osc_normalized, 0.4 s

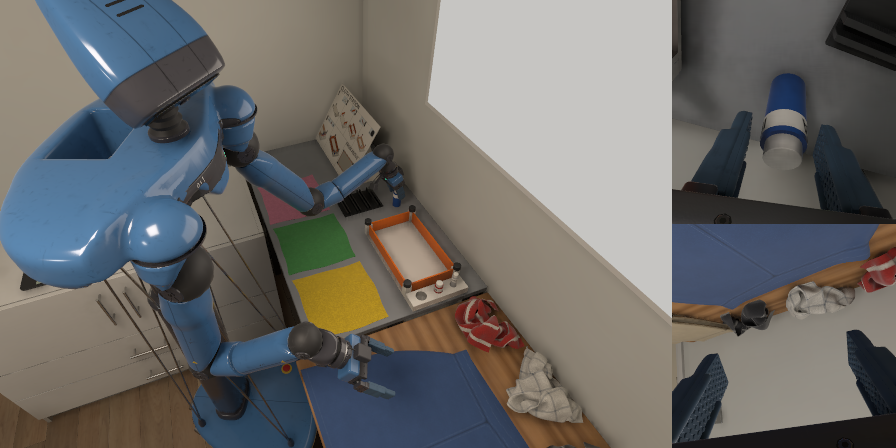R 485 -240 204, 82 0 -57, 0 100 0, 94. L 544 579 70, 28 19 -94, -56 83 0, 50. Base. Camera 434 -691 1133, -8 71 -70, 100 7 -4

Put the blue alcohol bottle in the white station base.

[0.000, 0.000, 0.000, 0.000, 0.000, 0.000, -1.00, 0.002, 0.001, 0.002, 0.000, 0.000, 0.000, 0.20, 0.000, 0.000, 0.000]
